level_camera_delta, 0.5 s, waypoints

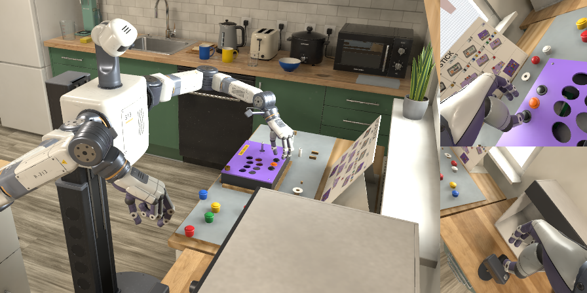R -144 580 782, 0 100 0, 100 0 5, 35, tips 15 22 124, 23 72 126, 6 72 125, -10 41 66, -21 39 60. L 256 782 1497, 7 99 -9, -62 11 78, 34, tips 15 -22 124, 24 -71 125, 6 -72 125, -10 -41 64, -22 -40 57. Camera 897, 1 45 89, 100 -2 0

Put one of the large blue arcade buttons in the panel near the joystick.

R495500500500500499501t501499501i500501500m500500500r500500500l500500500 L506537494497500498501t500500500i500500500m500499500r500500501l500500501
